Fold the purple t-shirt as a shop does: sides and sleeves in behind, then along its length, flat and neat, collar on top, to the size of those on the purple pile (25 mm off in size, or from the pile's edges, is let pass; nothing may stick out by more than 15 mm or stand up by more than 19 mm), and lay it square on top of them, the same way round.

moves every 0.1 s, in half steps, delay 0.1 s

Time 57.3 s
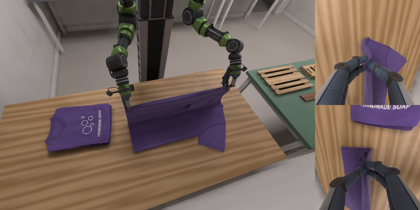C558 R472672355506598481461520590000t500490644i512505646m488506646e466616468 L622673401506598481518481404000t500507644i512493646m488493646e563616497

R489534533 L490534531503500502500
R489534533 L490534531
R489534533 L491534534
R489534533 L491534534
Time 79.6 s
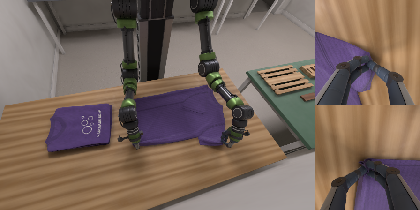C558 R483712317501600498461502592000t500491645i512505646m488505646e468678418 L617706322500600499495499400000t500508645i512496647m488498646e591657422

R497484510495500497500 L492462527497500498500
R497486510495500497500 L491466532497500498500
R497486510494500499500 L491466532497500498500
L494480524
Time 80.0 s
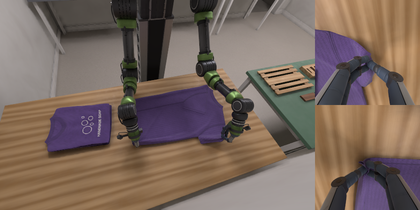C558 R483710318502600495461506592000t500491645i512505646m488504646e468679420 L615700327501600496495496400000t500508645i512496647m488498646e590661427

hold
hold
L499498502
hold
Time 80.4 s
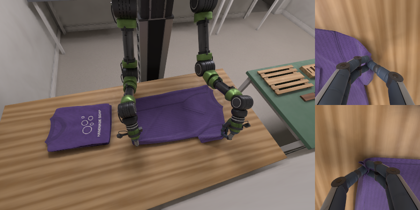C558 R483709319502600493461507592000t500491645i512505646m488504646e468679421 L615698329502600496495496400000t500508645i512496647m488498646e589663430

hold
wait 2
R500494504497500498500 L497490514497500501500
R498490508495500497500 L493480526496500500500
R496488511492500498500 L490472535494500499500
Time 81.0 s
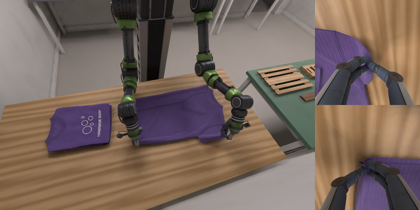C558 R483709319502600493461508592000t500491645i512505646m488504646e468679422 L614698330502600495495495400000t500508645i512496647m488498646e589664430

R496486511492500498500 L489472540494500499500
R496488511492500498500 L488474542494500499500
R498490512492500498500 L488478542494500499500
R498490512492500498500 L487480541495500497500
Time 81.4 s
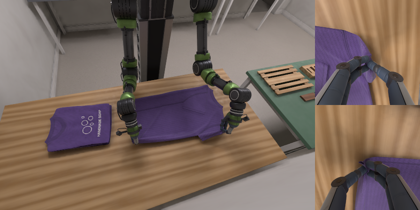C558 R482707320504599488461513591000t500491645i512505646m488504646e467680425 L613693336502600491495491401000t500508645i512496647m488498646e587669436

R496490511492500498500 L488480542495500497500
R496490511493500496500 L487480543494500499500
R496492511493500496500 L487482543494500499500
R496492511490500497500 L487484543492500498500
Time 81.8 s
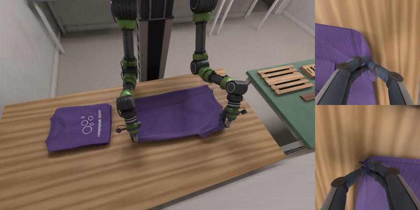C558 R482705322506598483461518590000t500491645i512505646m488504646e467682430 L610689344504599486495487401000t500508645i512496647m488498646e584674444

R495492513490500497500 L487486543
R497492514490500497500 L486488545495500497500
R498492512492500498500 L486488545494500499500
R498494512492500498500 L486488545492500498500
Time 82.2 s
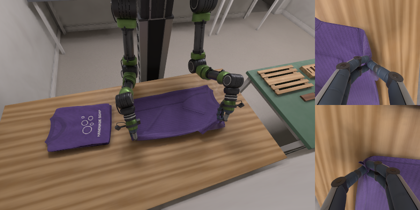C558 R481704324507597478462524589000t500491645i512505646m488504646e466683434 L608687351505598483494483402000t500508645i512496647m488498646e583677450

R496494511490500497500 L486490545492500498500
R495494513490500497500 L486492545492500498500
R495496513490500497500 L486494545494500499500
R495494513490500497500 L486494545494500499500
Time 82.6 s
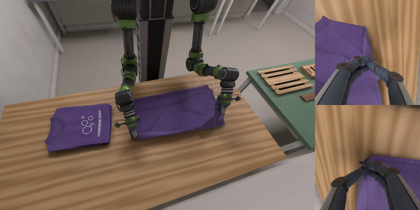C558 R481703326509596472462529588000t500491645i512505646m488504646e466684438 L606685359507597478494478403000t500508645i512496647m488498646e580680458

R498496512490500497500 L485494547495500497500
R498496512490500497500 L487496548493500496500
R495498513492500498500 L487498548492500498500
R495498513492500498500 L486500545494500499500
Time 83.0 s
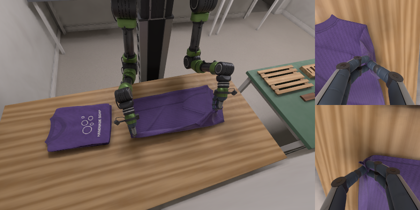C558 R480702328511594466463535586000t500491645i512505646m488504646e465684443 L603684367508596474494474404000t500508645i512496647m488498646e577683467

R495496513490500497500 L486500545494500499500
R498498512490500497500 L486502545492500498500
R496498511490500497500 L485504547492500498500
R497500514490500497500 L485504547494500499500
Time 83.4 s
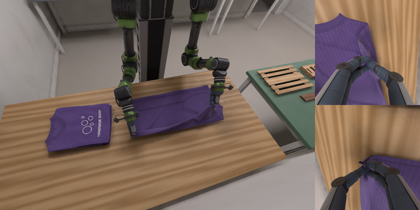C558 R479702330512591461463540584000t500491645i512505646m488504646e465685448 L601684375509595469493470405000t500508645i512496647m488498646e574684477

R495500513490500497500 L486506545495500497500
R496502511490500497500 L486506545495500497500
R496502511492500498500 L487508543494500499500
L491506529494500499500
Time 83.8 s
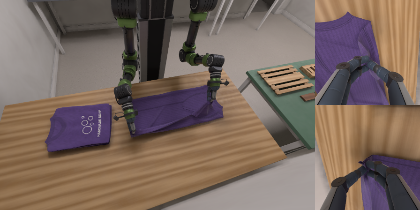C558 R479702331514589456464546581000t500491645i512505646m488504646e465685453 L598685383511593466493466406000t500508645i512496647m488498646e570685488

hold
hold
Rm500477487
hold
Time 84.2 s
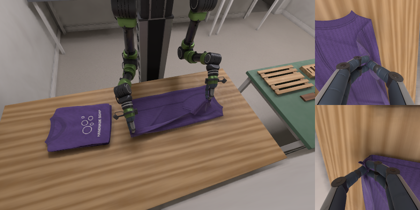C558 R479702332514588454464548580000t500491645i512505646m488504646e465685455 L597686386511592463493464407000t500508645i512496647m488498646e568685494

hold
L500498504
hold
hold
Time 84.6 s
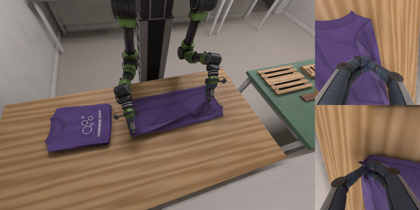C558 R479702332514588454464548580000t500491645i512505646m488504646e465685455 L597686386511592463493464407000t500508645i512496647m488498646e568685494

hold
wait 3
R499498506496500500500 L496504516498500499500
R497500510492500498500 L491508532497500498500
R497502514490500497500 L487514543494500499500
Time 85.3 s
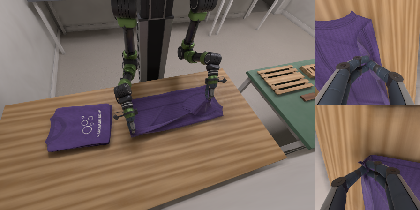C558 R479702332514587453464549580000t500491645i512505646m488504646e465685457 L597687388511592463493464407000t500508645i512496647m488498646e567684497

R497504514490500497500 L486516545492500498500
R498504512492500498500 L486518542492500498500
R497506510492500498500 L487520541494500499500
R497506510492500498500 L488522539494502499500
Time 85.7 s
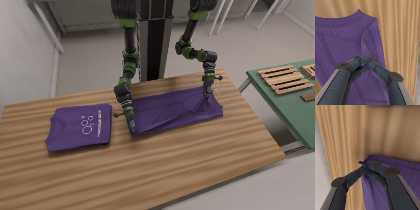C558 R478703335516584449465554577000t500491645i512505646m488504646e465685461 L594690395513590459492460409000t500508645i512496647m488498646e563682510

R497508510492500498500 L490524538494500499500
R496508511493500496500 L490528535495500497500
R496510511493500496500 L490530535495500497500
R497510510494500499500 L490534531495500497500
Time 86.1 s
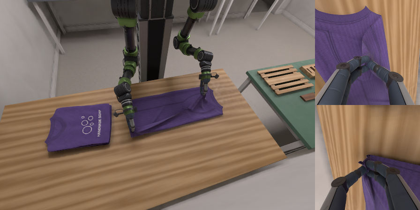C558 R478704336517582445466557575000t500491645i512505646m488504646e466684464 L593694401513589456492457410000t500508645i512496647m488498646e559679519

R498512508494500499500 L491536529
R499512506 L494538524496500500500
R500514504497500498500 L496540520
R498512503 L497538514
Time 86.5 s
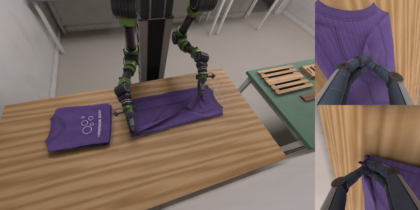C558 R477707337518579442467560572000t500491645i512505646m488504646e466684468 L591701407514587453491454412000t500508645i512496647m488498646e555674529

R498512503498500499500 L497532510498500499500
R499508502 L499524506
R499506502 L500518504
hold
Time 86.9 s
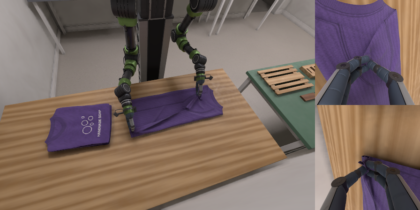C558 R477709337519579441467561572000t500491645i512505646m488504646e466684468 L591707408514587453491453412000t500508645i512496647m488498646e554672531

hold
L500500500
R502500501
hold
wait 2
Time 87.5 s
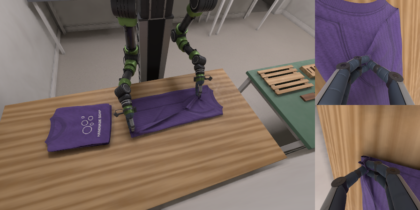C558 R477709337519579441467561572000t500491645i512505646m488504646e466684469 L591708408514587453491453412000t500508645i512496647m488498646e554672531

L500500500
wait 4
R498500503498500499500
R498502508496500500500 L499500502
R495504513496500500500 L499500502498500499500
R494504515494500499500 L500502504
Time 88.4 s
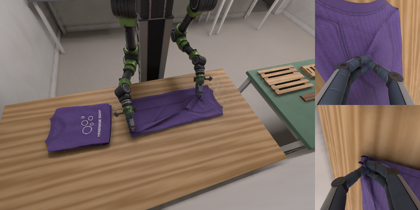C558 R477710338519578441467562571000t500491645i512505646m488504646e466684469 L591708408514587453491453412000t500508645i512496647m488498646e554672531

R491502516492500498500
R492504518492500498500 L500502504498500499500
R494504515
R496502511497500498500
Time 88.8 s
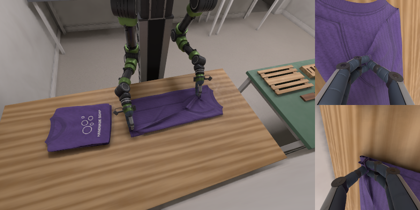C558 R476710341520575437468566568000t500491645i512505646m488504646e467683474 L591708408515586452491453412000t500508645i512496647m488498646e554672532

L501500503
hold
R499500502
hold
